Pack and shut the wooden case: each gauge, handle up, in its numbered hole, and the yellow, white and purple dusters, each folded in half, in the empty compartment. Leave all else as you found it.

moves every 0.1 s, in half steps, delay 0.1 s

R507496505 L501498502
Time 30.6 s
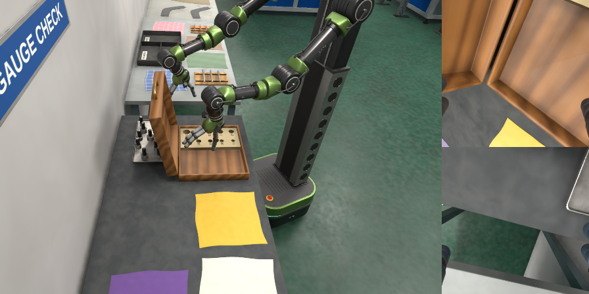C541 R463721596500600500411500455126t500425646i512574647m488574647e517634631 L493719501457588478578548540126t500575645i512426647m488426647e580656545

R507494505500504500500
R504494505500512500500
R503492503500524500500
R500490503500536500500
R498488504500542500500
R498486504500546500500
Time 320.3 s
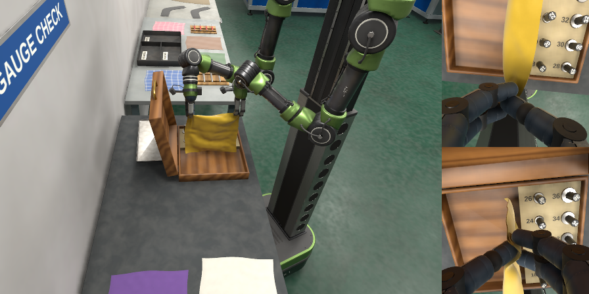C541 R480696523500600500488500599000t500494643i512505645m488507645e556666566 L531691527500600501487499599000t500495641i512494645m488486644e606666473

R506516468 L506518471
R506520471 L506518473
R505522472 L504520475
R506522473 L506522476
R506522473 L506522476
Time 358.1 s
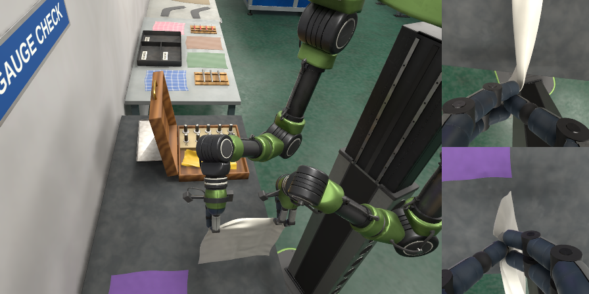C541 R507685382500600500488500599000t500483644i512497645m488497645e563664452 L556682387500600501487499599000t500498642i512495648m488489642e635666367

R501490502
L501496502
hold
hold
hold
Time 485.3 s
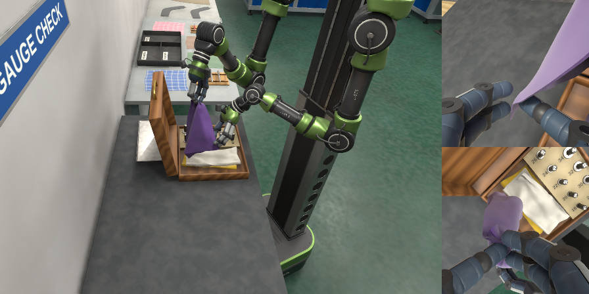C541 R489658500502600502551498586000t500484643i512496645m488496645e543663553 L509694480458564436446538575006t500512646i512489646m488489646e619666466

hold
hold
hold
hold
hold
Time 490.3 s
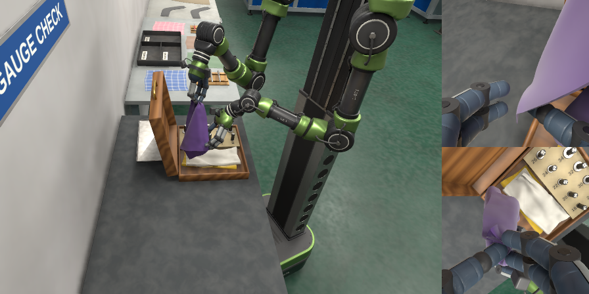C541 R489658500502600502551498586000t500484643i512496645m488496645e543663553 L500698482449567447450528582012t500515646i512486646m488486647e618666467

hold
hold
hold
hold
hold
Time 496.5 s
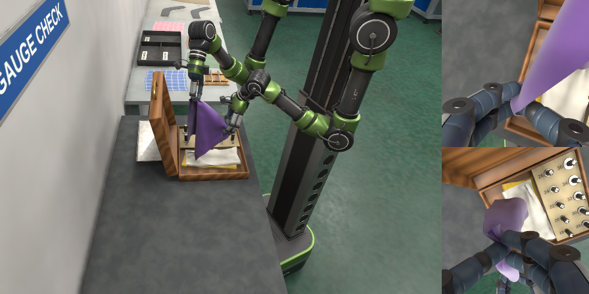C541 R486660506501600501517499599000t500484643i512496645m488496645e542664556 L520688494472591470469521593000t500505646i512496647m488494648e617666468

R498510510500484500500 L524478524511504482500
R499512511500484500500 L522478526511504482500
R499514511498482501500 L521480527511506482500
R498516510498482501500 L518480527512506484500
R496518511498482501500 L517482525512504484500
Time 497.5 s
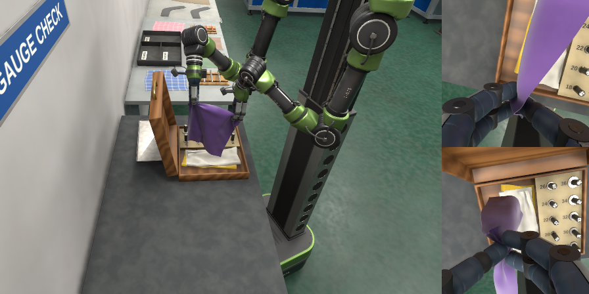C541 R484668510501600500491500600000t500484643i512496645m488496645e544664559 L528681506495599487480511597000t500505646i512496647m488494648e606666472

R498532510 L505490527512504484500
R499534511 L505494527512504484500
R498536510 L504496529512504484500
R498540510 L501500528511506482500
R498542510 L498500528510506484500
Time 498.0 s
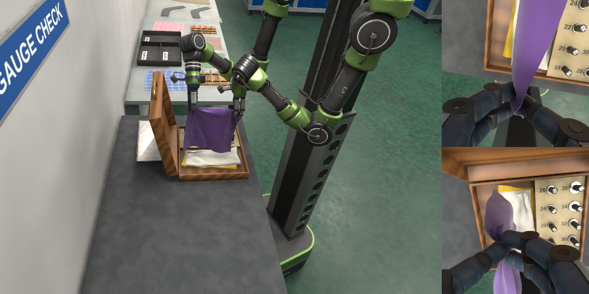C541 R483676512501600500488500599000t500484643i512496645m488496645e547665561 L528680512507600496484505599000t500505646i512496647m488493648e599665474

R498542510 L496502525510504484500
R499538508 L496504522509504486500
R500532506 L499506517508502491500
R501522504 L501504513506502492500
R501512502 L501502507
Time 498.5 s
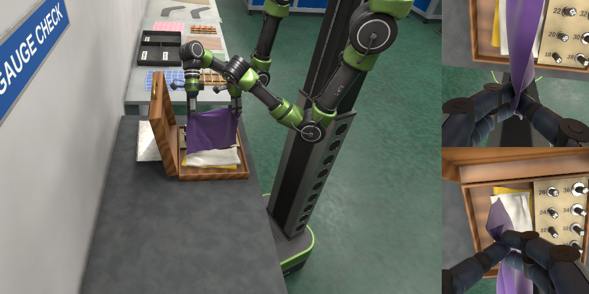C541 R482684514501600500488500599000t500484643i512496645m488496645e551665563 L527681517516599502487500599000t500505646i512496647m488493648e594664475

hold
hold
R503500500
hold
hold
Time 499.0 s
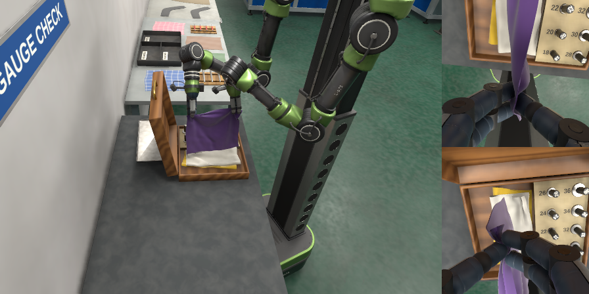C541 R482685514501600500488500599000t500484643i512496645m488496645e551665564 L527681517518598502488500599000t500505646i512496647m488493648e594664475

hold
hold
hold
hold
hold
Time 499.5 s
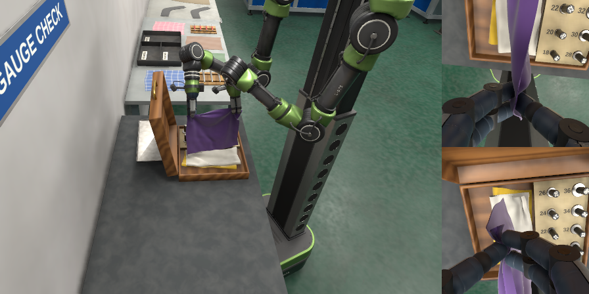C541 R482685514501600500488500599000t500484643i512496645m488496645e551665564 L527681517518598502488500599000t500505646i512496647m488493648e594664475

hold
hold
hold
hold
hold
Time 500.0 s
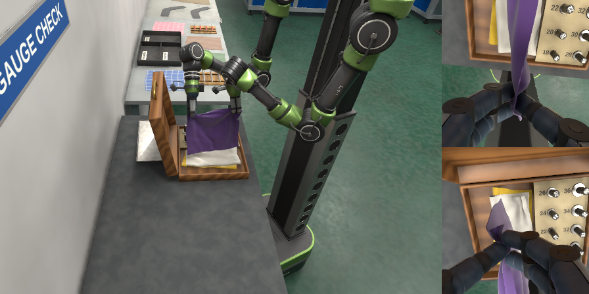C541 R482685514501600500488500599000t500484643i512496645m488496645e551665564 L527681517518598502488500599000t500505646i512496647m488493648e594664475

hold
hold
hold
hold
hold
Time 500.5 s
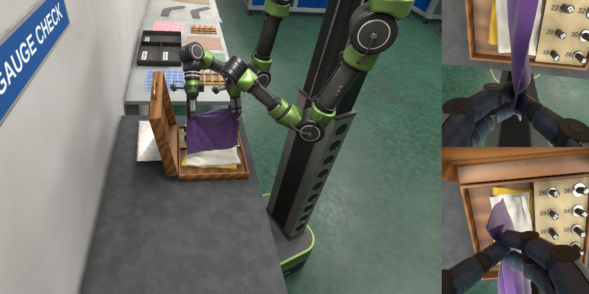C541 R482685514501600500488500599000t500484643i512496645m488496645e551665564 L527681517518598502488500599000t500505646i512496647m488493648e594664475

hold
hold
hold
hold
hold
hold
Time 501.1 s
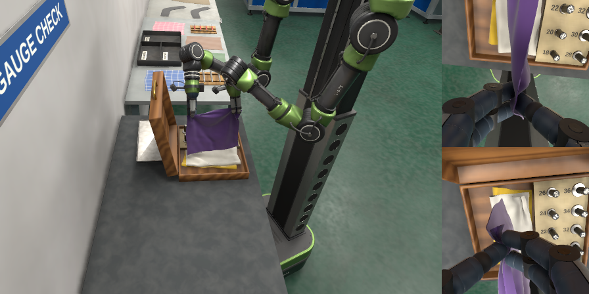C541 R482685514501600500488500599000t500484643i512496645m488496645e551665564 L527681517518598502488500599000t500505646i512496647m488493648e594664475

hold
hold
hold
hold
hold
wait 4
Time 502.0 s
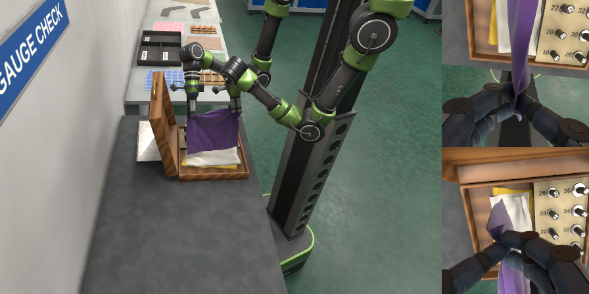C541 R482685514501600500488500599000t500484643i512496645m488496645e551665564 L527681517518598502488500599000t500505646i512496647m488493648e594664475

hold
hold
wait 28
B498494500
B493482500
B490473500
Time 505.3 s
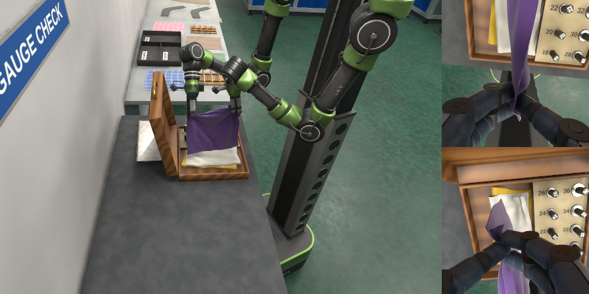C541 R482685516501600501488499599000t500484643i512496645m488496645e551665567 L527681519518598503488499599000t500505646i512496647m488493648e593664479

B491475500
B495486500
hold
R503498482501498502500
hold
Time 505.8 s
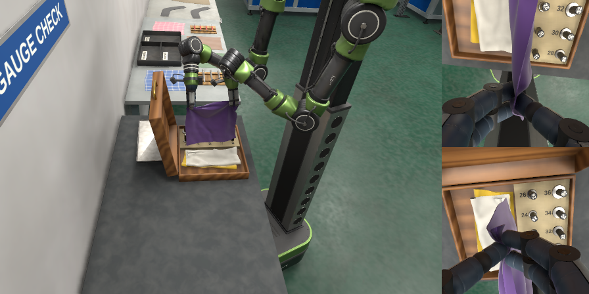C541 R481685526501600499488501599000t500484643i512496645m488496645e550665574 L526681529518598502488500599000t500505646i512496647m488493648e593664486

hold
hold
hold
hold
hold
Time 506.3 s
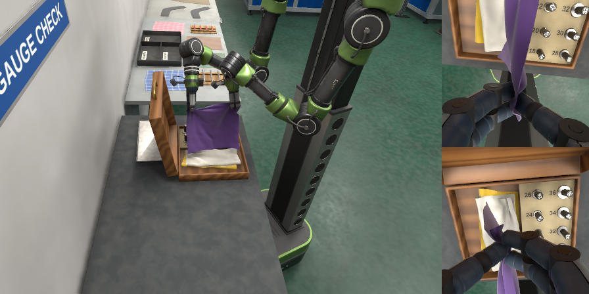C541 R481685525500600500487500599000t500484643i512496645m488496645e550665574 L526681528518598502488500599000t500505646i512496647m488493648e592664485

R502500496
hold
hold
hold
hold
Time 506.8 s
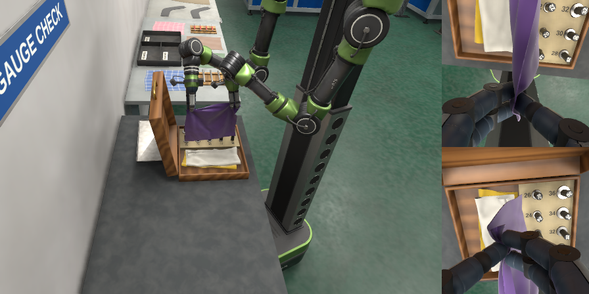C541 R481685524500600500487500599000t500484643i512496645m488496645e550665574 L526681527518598503487500599000t500505646i512496647m488493648e592664485

hold
hold
R503500500500502500500 L502502499
R502502499500506500500 L503506497502500499500
R501506502501510502500 L505512496500500497500
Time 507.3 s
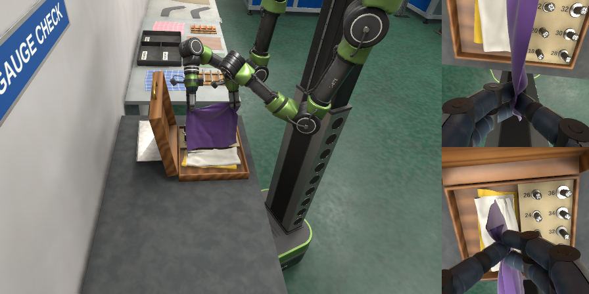C541 R481685524500600500488500599000t500484643i512496645m488496645e550666574 L526681527518598503488500599000t500505646i512496647m488493648e592664485

R500508503501514502500 L505516496502500496500
R498510504503516500500 L503518497502500496500
R497510505502516499500 L503520497502500496500
R498512504502516499500 L503520497500500494500
R498510504501516502500 L505520496
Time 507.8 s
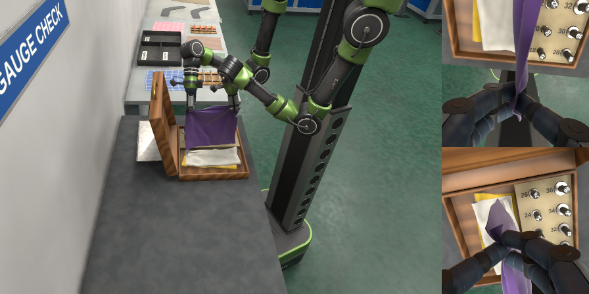C541 R480687525501600501499499600000t500484643i512496645m488496645e552666575 L526685527521598503487499599000t500505646i512496647m488493648e593664485

R498510504501514502500 L505516496502500496500
R500508503501512502500 L505514496
R501506504500510500500 L504512499500500497500
R500504503500508500500 L504508499500500497500
L503504500
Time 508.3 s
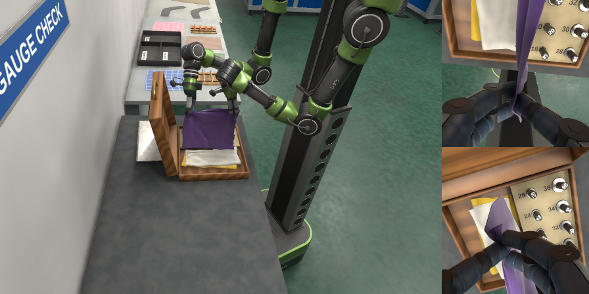C541 R480689526501600501508498600000t500484643i512496645m488496645e554666576 L526689526524597504488499599000t500505646i512496647m488493648e593664485

hold
hold
hold
hold
hold
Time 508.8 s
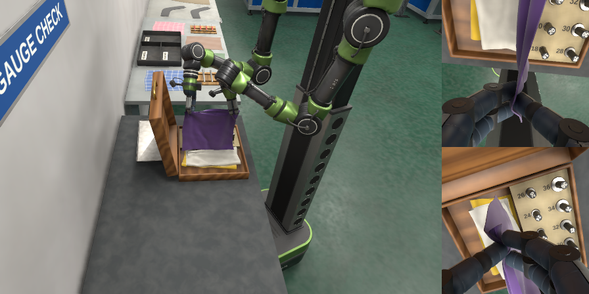C541 R480690526501600502509498600000t500484643i512496645m488496645e554666576 L526689526524597504488499599000t500505646i512496647m488493648e593664485

hold
hold
hold
hold
hold
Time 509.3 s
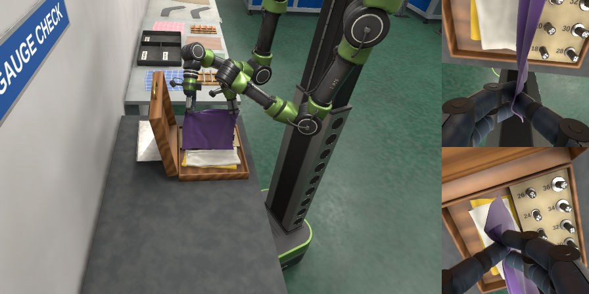C541 R480690526501600502509498600000t500484643i512496645m488496645e554666576 L526689526524597504488499599000t500505646i512496647m488493648e593664485

hold
hold
hold
hold
hold
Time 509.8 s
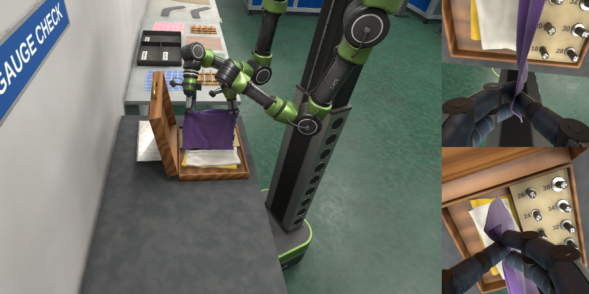C541 R480690526501600502509498600000t500484643i512496645m488496645e554666576 L526689526524597504488499599000t500505646i512496647m488493648e593664485

hold
hold
hold
hold
hold
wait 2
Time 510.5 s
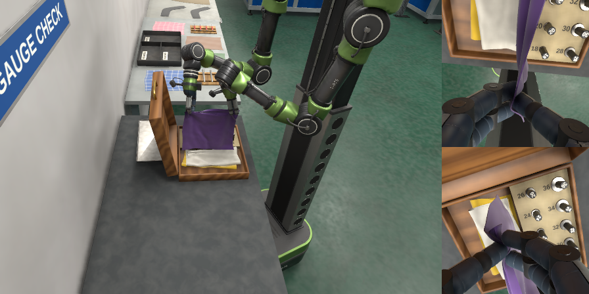C541 R480690526501600502509498600000t500484643i512496645m488496645e554666576 L526689526524597504488499599000t500505646i512496647m488493648e593664485

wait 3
R503502497 L502502499
R503508497 L500508497
R505516496 L499512496
R505520493 L498516491
R507518486 L499512487
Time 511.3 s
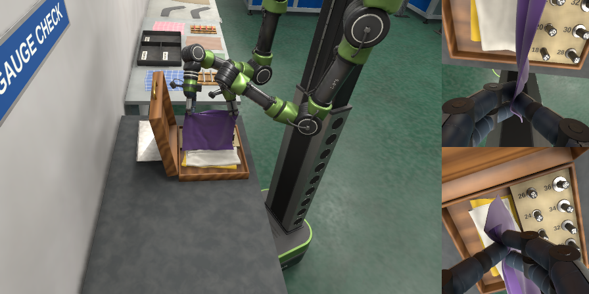C541 R480692526501600501508498600000t500484643i512496645m488496645e555666576 L526691526525597504488499599000t500505646i512496647m488493648e593664485

R507512478 L501510480
R506508473 L504506478
R506506471 L506506473
R506506471 L506506473
R506506471 L507506475
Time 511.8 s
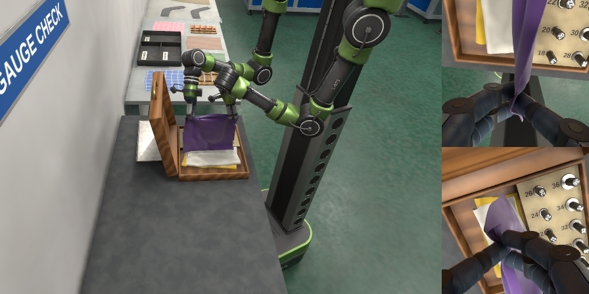C541 R481694520501600502509498600000t500484643i512496645m488496645e554666576 L526693521524597504487499599000t500505646i512496647m488493648e595665483

R506506471 L507506475
R505506472 L506508476
R506506473 L506508476
R506508473 L506508476
R506508473 L506508476
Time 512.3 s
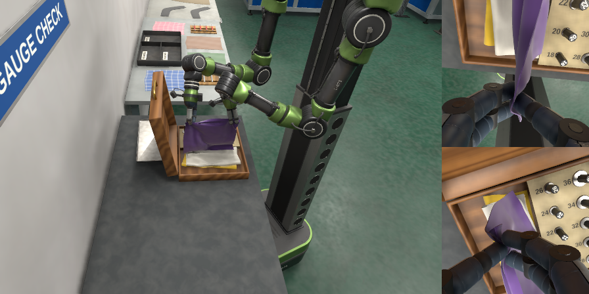C541 R482696514501600502508498600000t500484643i512496645m488496645e553666574 L527694515524597504487499599000t500505646i512496647m488493648e597665482

R505508472 L507510478
R506510473 L507512478
R506512476 L507516481
R504514478 L505518482
R506516479 L504518483
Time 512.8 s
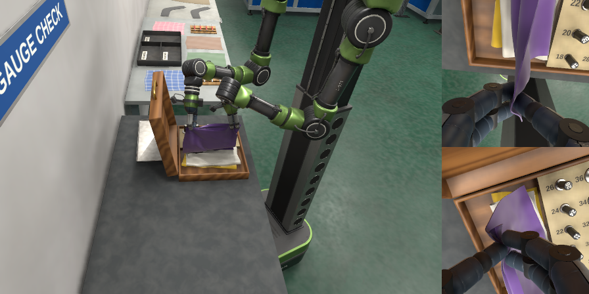C541 R482699509501600502509498600000t500484643i512496645m488496645e552666573 L527698511524597504487499599000t500505646i512496647m488493648e599665481

R506516479 L504516483
R505514482 L504514486
R504512486 L504512489
R505510490 L503508492
hold
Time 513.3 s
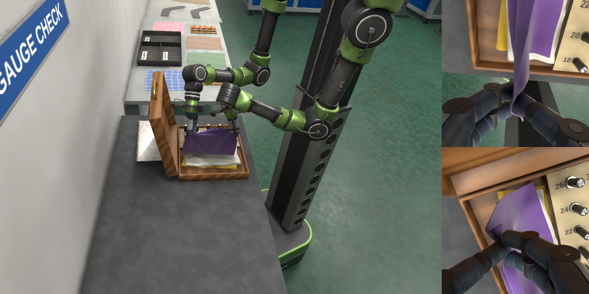C541 R483702505501600502509498600000t500484643i512496645m488496645e551665572 L528701508524597504488499599000t500505646i512496647m488493648e600665481

hold
L503500500
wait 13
R503502497 L503504497
R502508493 L503508495
R502514487 L505514490
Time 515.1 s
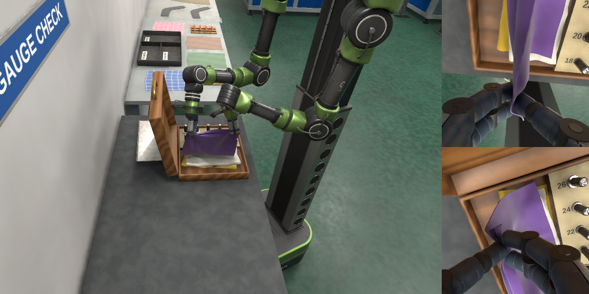C541 R483703504501600502508498600000t500484643i512496645m488496645e551665572 L528702507524597504487499599000t500505646i512496647m488493648e601665481

R504518483 L504518489
R505522482 L504522486
R505522482 L504524486
R505524482 L505524485
R503522482 L505524485
